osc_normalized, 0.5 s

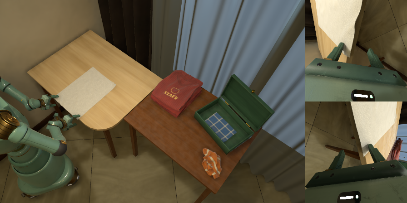R 396 -150 -18, 76 0 -65, 65 0 76, 72. L 399 108 -19, 77 -1 -64, -64 0 -77, 73. Base. Camera 99 -1130 1615, 41 34 -84, 66 -75 2

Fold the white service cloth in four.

[-0.072, 0.000, 0.000, 0.000, 0.000, 0.000, -0.31, -0.060, -0.002, 0.001, 0.000, 0.000, 0.000, -0.32, 0.000, 0.000, 0.000]
